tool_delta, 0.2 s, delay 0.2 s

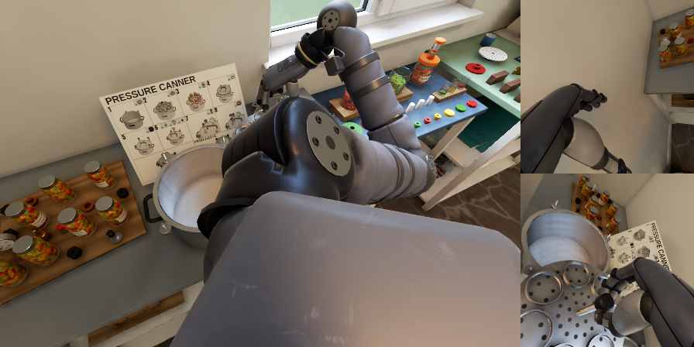R 43 417 480, 2 100 -1, -100 2 -4, 17, tips 15 30 124, 24 63 125, 6 63 125, -10 43 56, -22 42 51. L -424 245 -274, 0 100 0, 88 0 -47, 96, tips 15 12 123, 21 -106 124, 4 -106 125, -13 -107 122, -28 -104 102. Base. Head -78 55. Camera 726, 0 82 57, 100 0 0

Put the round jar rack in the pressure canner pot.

R545614467499500441485t502524491i498487496m500488495r500500500l500500500 L499500500t500500500 B500500500
